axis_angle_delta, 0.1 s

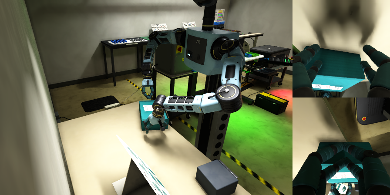R 343 -195 79, 10 39 -91, -97 23 -1, 0, tips 19 -1 129, 19 7 131, -19 9 133, -19 3 126. L 423 131 55, -2 -40 -92, 100 -2 -1, 80, tips 18 48 131, 19 -48 131, -19 -48 132, -19 49 131. Base. Camera 748 928 689, -29 -84 -46, -94 33 -1

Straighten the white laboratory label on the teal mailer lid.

right position: 0.1 0.9 -3.1; rotation: 0.64 0.17 -0.75 0.4; thumb: 0.0 2.8 -2.0; index: 0.0 -4.1 -3.6; middle: 0.0 -4.7 -4.2; ring: 0.0 3.4 -3.0
left position: -0.7 -1.3 -1.0; rotation: -0.04 0.01 -1.00 12.0; thumb: 0.0 0.0 0.0; index: 0.0 0.0 0.0; middle: 0.0 0.0 0.0; ring: 0.0 0.0 0.0
base: 0.0 0.0 0.0
